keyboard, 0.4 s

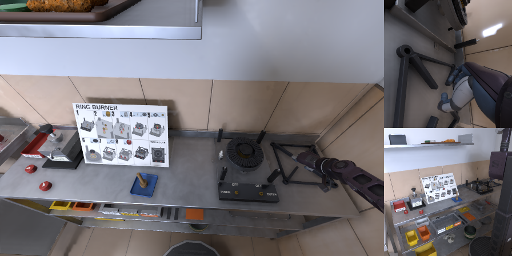R 502 628 345, 35 89 29, -63 0 78, 18, tips 14 18 91, 14 59 91, 5 37 63, -8 33 56, -18 32 50. Base. Camera 676, 0 74 67, 100 0 0

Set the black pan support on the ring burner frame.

> f2 i1 q1 x2 thumb 0 1 0 index 0 0 -1 ring 1 0 0
